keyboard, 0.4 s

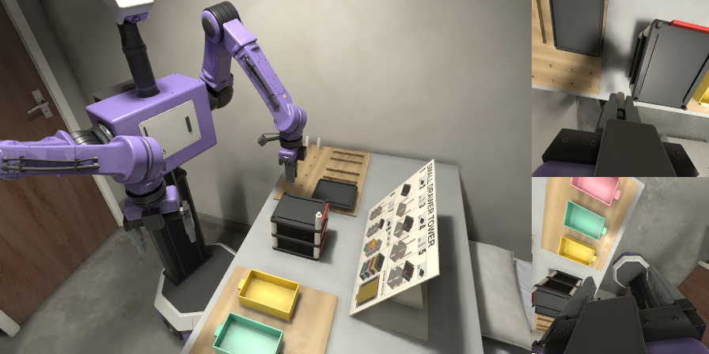R -244 494 432, 0 100 0, -97 0 -24, 94. L 43 624 795, 1 100 1, -37 1 -93, 16. Base. Camera 821, -4 62 79, 100 7 0

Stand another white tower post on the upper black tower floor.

L> a39 r11 s83 x16
